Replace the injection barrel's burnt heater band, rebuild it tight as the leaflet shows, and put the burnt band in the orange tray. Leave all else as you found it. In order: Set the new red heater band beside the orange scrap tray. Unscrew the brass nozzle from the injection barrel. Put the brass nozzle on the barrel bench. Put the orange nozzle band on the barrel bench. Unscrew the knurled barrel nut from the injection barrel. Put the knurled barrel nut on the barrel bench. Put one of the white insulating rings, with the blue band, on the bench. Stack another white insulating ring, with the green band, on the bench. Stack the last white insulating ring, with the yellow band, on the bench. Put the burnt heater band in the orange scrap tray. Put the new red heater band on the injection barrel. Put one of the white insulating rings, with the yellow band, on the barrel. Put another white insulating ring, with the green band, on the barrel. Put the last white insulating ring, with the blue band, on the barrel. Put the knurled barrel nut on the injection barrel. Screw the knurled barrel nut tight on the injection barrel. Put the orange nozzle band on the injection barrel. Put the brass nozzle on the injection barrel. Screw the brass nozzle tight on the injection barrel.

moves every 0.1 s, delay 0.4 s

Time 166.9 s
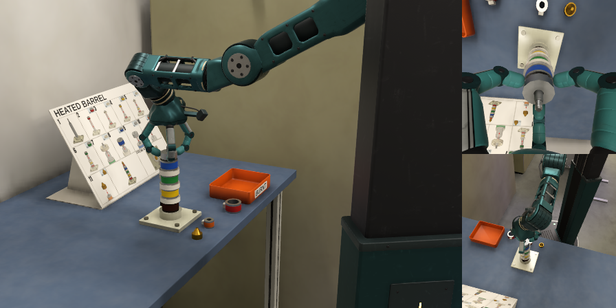C519 R460618598500600500426500433043t500470636i526515636m474515636e507550561

R500500500500496500500t500504500i496498500m505497500
R500500500500494500500t500500498i498499498m502499498
R499500500500479501500t500503497i494496496m506497496
R499500500500458501500t500505496i491495494m508495494
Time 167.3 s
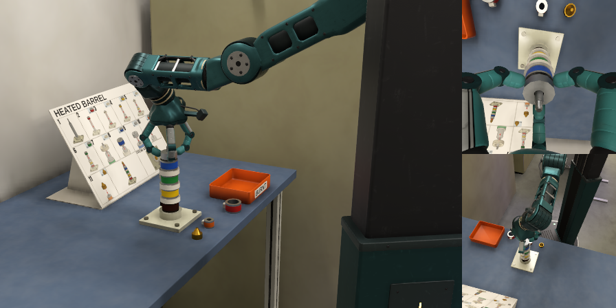C519 R460618598500600500426500433041t500472636i525514636m475515637e507550561

R500500500500445500500t500505498i492495496m507496496
R500499500500441500500t500506498i491495496m508496496
R500499500500441500500t500507497i491494495m509495495
R500500500500441501500i490494494
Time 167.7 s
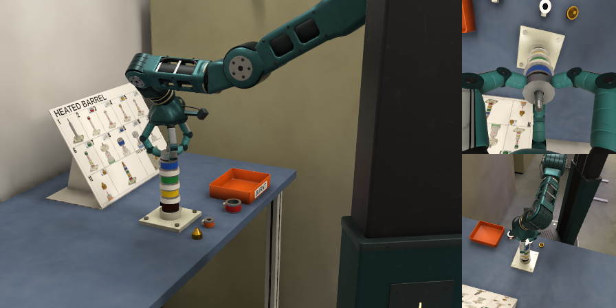C519 R460618598500600499435500424037t500473636i523513636m477513636e510554560

R500500500500441501500
R500500499500442500500
R500499500501458500500
R500499500500480501500
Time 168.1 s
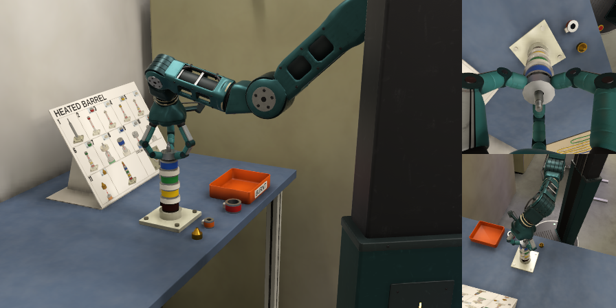C519 R460618598501600499510499400035t500474636i522513636m478513636e522569555

hold
hold
R500499499500502500500i491494495
R500499499500503499500t500503499i496497498m504498498
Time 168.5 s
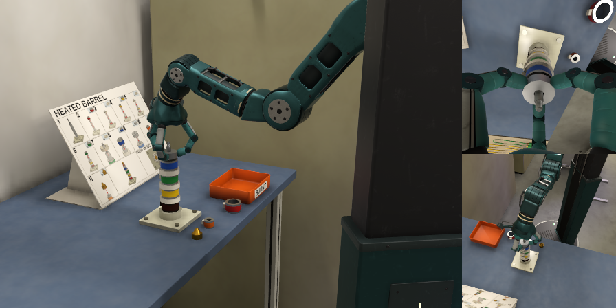C519 R460618599500600500575500434035t500474636i522513636m478513636e530574556

R500500499500504499500t500499500i500500501m500500501
R500500499500509500500i501500500m499501500
R500500499500527500500t500498500i501501500m499501500
R500501499499546500500t500498500i502501499m498501499
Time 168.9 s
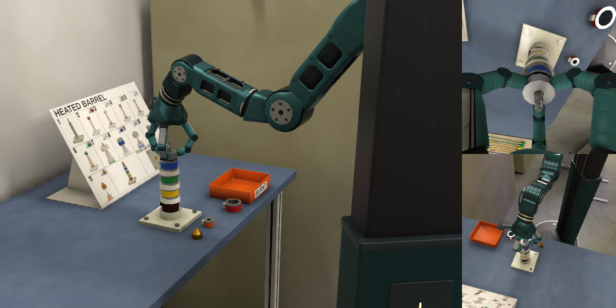C519 R460618599500600500578500437035t500474636i522513636m478513636e531575557

R500500500500557500500t500498499
R500500500500559499500t500498500
R499500500500559499500
R499499501500559500500
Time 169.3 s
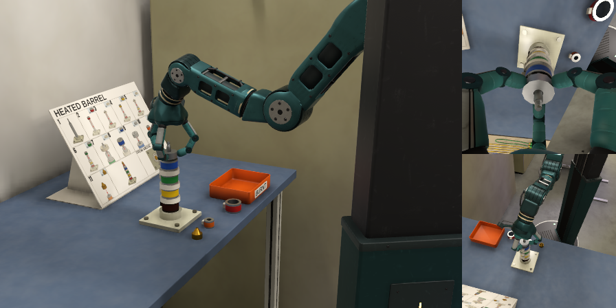C519 R461618598500600500565500424039t500472636i524514637m476514636e529574556

R500499501501556500500
R500499501501552499500i501500501m499501501
R500500500500537499500
R500499500500518500500
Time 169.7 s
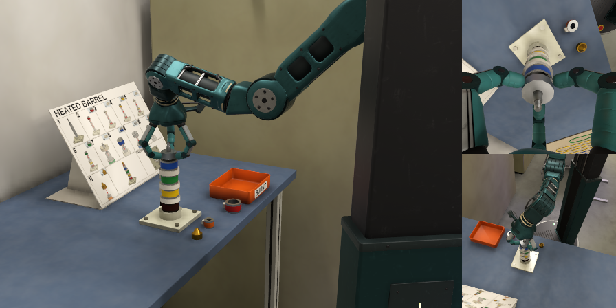C519 R460618598500600499490499401043t500470636i525515636m475514636e519566556

hold
hold
hold
hold
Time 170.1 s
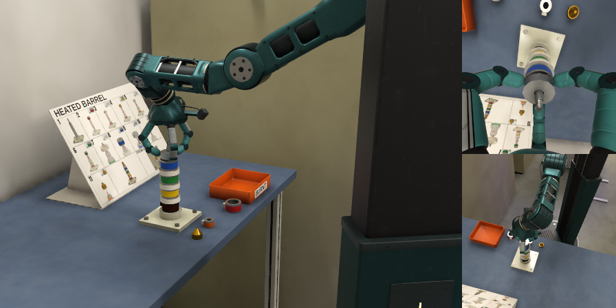C519 R460617598500600500428500431044t500469636i526515636m474515636e508551561

hold
R500501501
hold
hold
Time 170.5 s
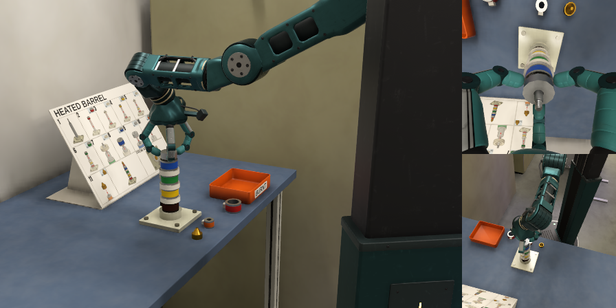C519 R460617598500600500425500434044t500469636i526515637m474515636e508550561

hold
R500500500500499500500t500505500i496498500m503498500
R500500500500497500500t500506500i495497500m504497500
R500500500500495500500
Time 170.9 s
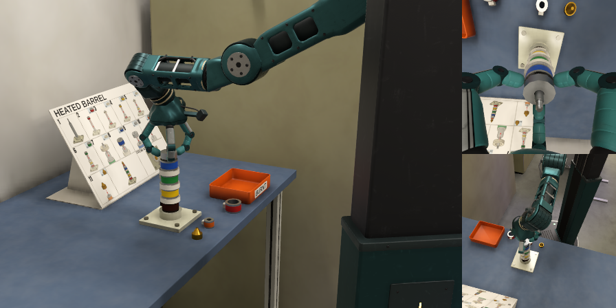C519 R460618599500600500425500433044t500469636i526515637m474515636e508550561

R500500500500491500500t500499500i498499499m501499499
R500501500500473500500t500501498i495497496m504498497
R500501500500454500500t500504497i492495495m507496496
R500500500500443500500t500506497i491495495m507496496
R500499500500441500500t500506497i491495495m507496496
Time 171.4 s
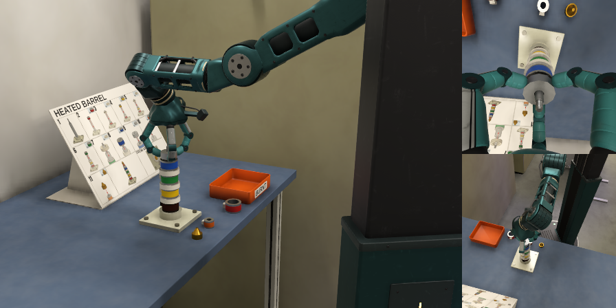C519 R460618598500600500428500431037t500474636i524514637m477514637e508551561

R500499500500441500500t500507497i490494495m508495496
R500499500500441501500i490494494
R500499500500441501500m508495495
R500499501501445501500i490494494
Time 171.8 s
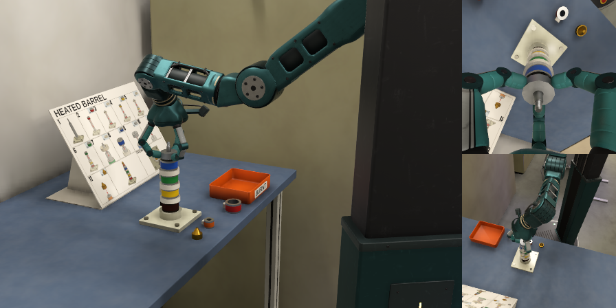C519 R460618598500600499474499403036t500473635i523513636m478513635e517563557

R500499501501464500500
R500499501500485500500
hold
Rt500505497i494495496m505496497
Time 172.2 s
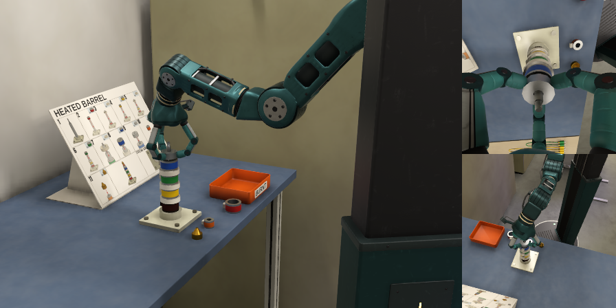C519 R460618598500600499554499416035t500473636i523513636m478513635e528573556

Rt500504498i495496497m504497498
R500499500500502500500t500501499i498499499m502499499
R500500500500503500500t500499500i501500500m499500500
R500500500500504500500t500498500
